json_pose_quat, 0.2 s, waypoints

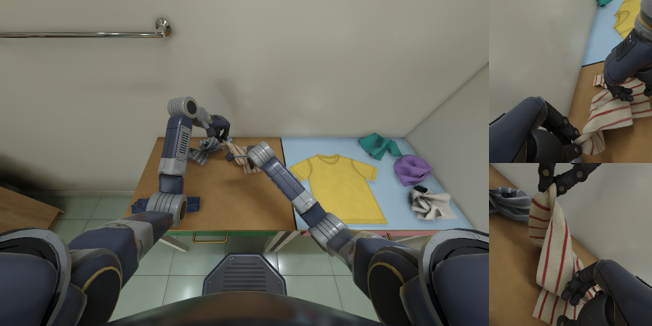R 534 -30 840, 0 0 -100, 100 7 0, 19, tips 15 29 124, 24 63 125, 6 64 125, -10 40 66, -21 39 60. L 598 97 933, 4 4 -100, -64 77 0, 0, tips 16 -41 125, 24 -50 126, 6 -44 124, -10 -43 56, -22 -42 51. Base. Head 0 54. Camera 107 0 1447, 58 0 -82, 0 -100 0
{"right": {"position": [0.534, -0.030, 0.840], "rotation": [0.001, 0.683, 0.731, -0.001], "gripper": 0.019, "thumb": [0.015, 0.029, 0.124], "index": [0.024, 0.063, 0.125], "middle": [0.006, 0.064, 0.125], "ring": [-0.010, 0.040, 0.066], "little": [-0.021, 0.039, 0.060]}, "left": {"position": [0.598, 0.097, 0.933], "rotation": [0.026, -0.342, 0.939, 0.009], "gripper": 0.000, "thumb": [0.016, -0.041, 0.125], "index": [0.024, -0.050, 0.126], "middle": [0.006, -0.044, 0.124], "ring": [-0.010, -0.043, 0.056], "little": [-0.022, -0.042, 0.051]}, "base": [0.000, 0.000, 0.000], "head": [0.002, 0.951]}

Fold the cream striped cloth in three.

{"right": {"position": [0.534, -0.025, 0.830], "rotation": [0.004, 0.703, 0.711, 0.002], "gripper": 0.015, "thumb": [0.015, 0.032, 0.124], "index": [0.024, 0.061, 0.125], "middle": [0.006, 0.063, 0.125], "little": [-0.021, 0.040, 0.058]}, "left": {"position": [0.597, 0.098, 0.932], "rotation": [0.026, -0.341, 0.940, 0.008], "thumb": [0.016, -0.053, 0.120], "index": [0.022, -0.043, 0.124], "middle": [0.006, -0.042, 0.123], "ring": [-0.011, -0.043, 0.056], "little": [-0.021, -0.041, 0.051]}, "base": [0.000, -0.001, 0.000], "head": [-0.001, 0.951]}
